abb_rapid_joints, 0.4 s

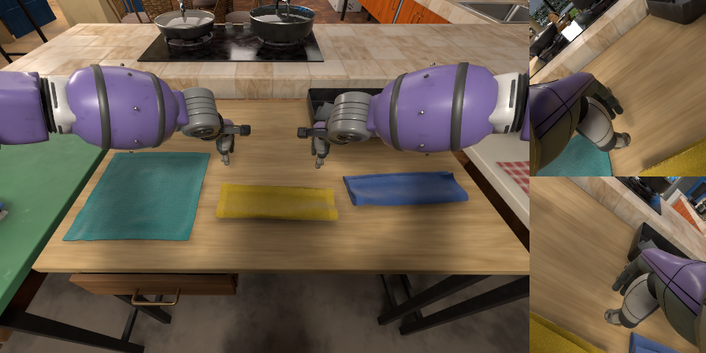R joints 121 34 -119 92 -128 50 -98, 612 -139 875, 0 0 -100, 100 -3 0, 32, tips 15 23 124, 21 70 125, 4 71 125, -13 71 121. L joints 117 30 -113 87 53 -51 75, 623 100 875, -1 1 -100, -100 4 1, 32, tips 15 -23 124, 21 -71 126, 4 -70 126, -13 -71 121. Torso joints 426. Base. Head 0 49. Camera 166 -1 1305, 66 0 -75, 0 -100 0
T_ROB_R: MoveAbsJ [121.3,34.3,-119.3,92.0,-128.2,50.0,-98.4], vmax, fine, tool0;
T_ROB_R: g_MoveTo 32.1;
T_ROB_R: Set_thumb [15.3,23.2,124.1];
T_ROB_R: Set_index [21.1,70.0,125.0];
T_ROB_R: Set_middle [4.0,70.6,125.1];
T_ROB_R: Set_ring [-12.6,71.0,121.4];
T_ROB_L: MoveAbsJ [117.2,29.7,-113.2,87.0,53.1,-51.3,75.1], vmax, fine, tool0;
T_ROB_L: g_MoveTo 32.4;
T_ROB_L: Set_thumb [15.0,-23.1,124.1];
T_ROB_L: Set_index [21.0,-70.7,125.6];
T_ROB_L: Set_middle [4.3,-70.4,125.5];
T_ROB_L: Set_ring [-12.8,-71.2,121.3];
Set_torso [425.5];
Set_base [0.0,0.0,0.0];
Set_head [0.1,48.7];

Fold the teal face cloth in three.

T_ROB_R: MoveAbsJ [121.3,34.2,-119.3,91.9,-128.2,49.9,-98.4], vmax, fine, tool0;
T_ROB_R: g_MoveTo 32.6;
T_ROB_R: Set_thumb [15.3,23.3,124.1];
T_ROB_R: Set_index [20.7,70.6,124.8];
T_ROB_R: Set_middle [4.1,70.8,125.0];
T_ROB_R: Set_ring [-12.4,71.4,121.1];
T_ROB_L: g_MoveTo 32.8;
T_ROB_L: Set_thumb [14.9,-23.1,124.1];
T_ROB_L: Set_index [21.2,-70.7,125.4];
T_ROB_L: Set_middle [4.5,-70.9,125.8];
T_ROB_L: Set_ring [-12.8,-70.5,121.6];
Set_base [3.5,38.6,0.0];
